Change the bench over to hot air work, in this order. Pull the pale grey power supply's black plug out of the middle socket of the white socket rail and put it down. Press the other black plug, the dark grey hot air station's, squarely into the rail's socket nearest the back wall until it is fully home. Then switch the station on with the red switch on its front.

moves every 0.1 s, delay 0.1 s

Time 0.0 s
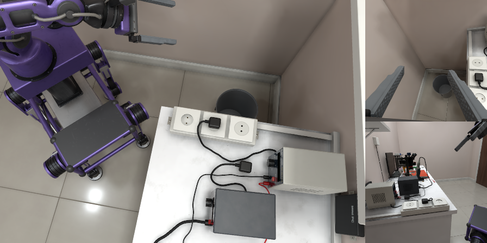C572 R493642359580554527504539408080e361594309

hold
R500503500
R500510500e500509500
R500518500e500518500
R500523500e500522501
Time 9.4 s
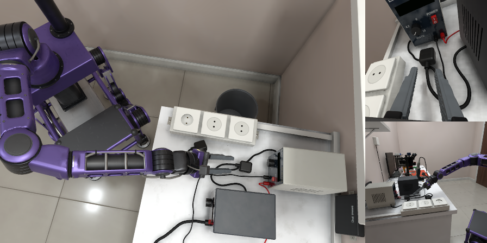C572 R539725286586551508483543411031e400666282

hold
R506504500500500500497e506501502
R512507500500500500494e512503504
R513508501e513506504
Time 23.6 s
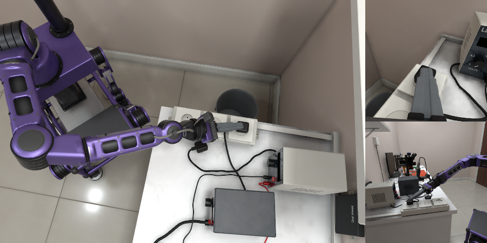C572 R547716317591535521522500403000e408668285

R501527501
hold
R500523500
hold
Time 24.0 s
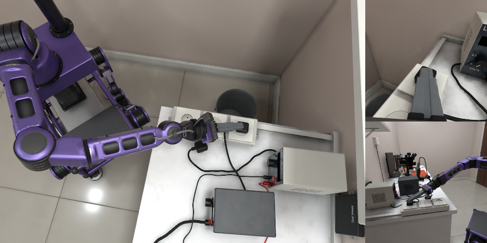C572 R548717318592534521522500403000e408672284

hold
R500516500
R498507500
R491495498499502506500
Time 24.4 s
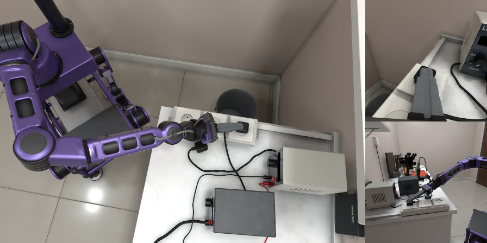C572 R547717317591535521522500402000e408671284

R482482495500504507500
R476474489500508508500
R474480483500512510500
R475490479501514511500
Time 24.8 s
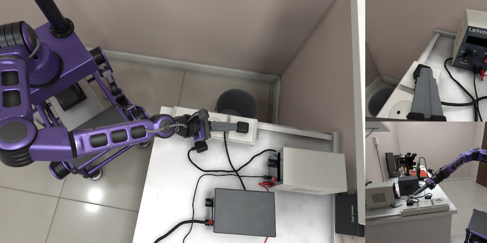C572 R539710314589544513513502401000e403655285

R477495477501514511500
R479499475501515511500
R479500475501515511500
R479501475501514511500e501467520
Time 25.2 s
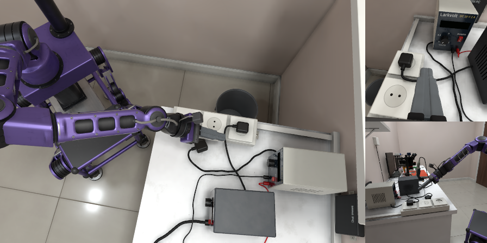C572 R529708303581558494491503401000e400636291

R478500474501514511500e497480512
R477501472501515512500e494490505
R474502469501514511500e493492503
R474503463501510508500
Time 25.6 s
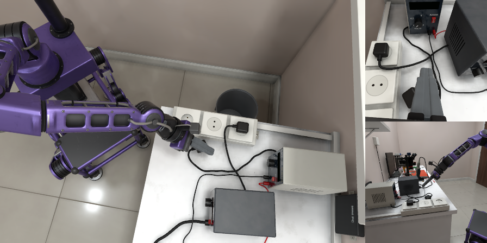C572 R520708291568571479469501405000e398627296

R474504456501505504500
R479506452
R483509451500500501500
R489512450
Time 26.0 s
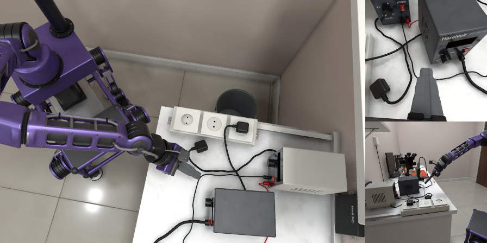C572 R510710272562574475463500407000e391627294

R493513451
R495513455
R497512461
R498510469
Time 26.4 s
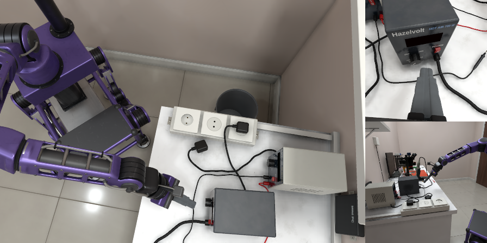C572 R507715252562575475463500407000e387638286

R499507477
R499503488
R500501496
hold
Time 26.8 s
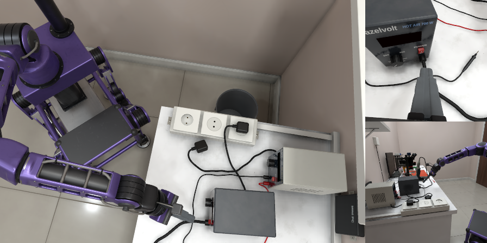C572 R507718244562574475463500407000e387646283

hold
R512504498
R522508496
R524508496
R519503497500501500500
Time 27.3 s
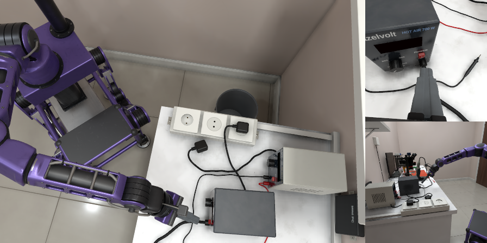C572 R512720243562574475463500407000e391649283

R515502499
R510501499500500500500
hold
hold
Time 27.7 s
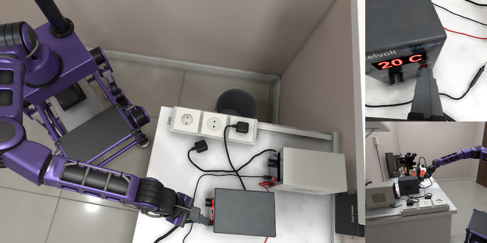C572 R518720242562575475462500407000e398652284

hold
R492498501
R481493501500501500531
R471483501501502502500
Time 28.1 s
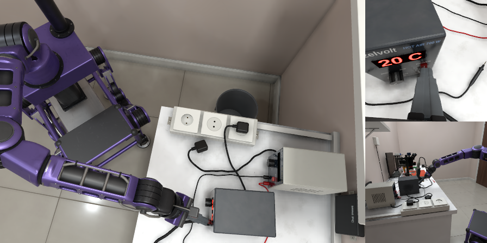C572 R514719242562575475462500408000e394650284

R469476502502503505540
R473472502502504506540
R480473502503504505540
R487478502502503504539
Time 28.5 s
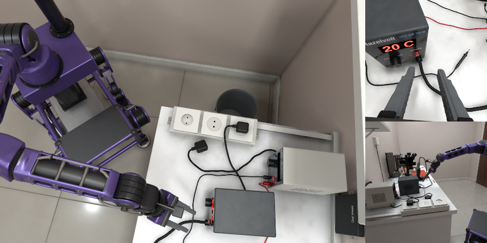C572 R503708243555579474457500410055e386640286

R491484500501502503500
R496491501
hold
R500500500
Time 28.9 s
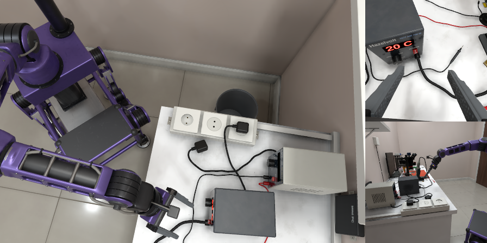C572 R501704243552581474456500410080e385637287

hold
hold
hold
hold
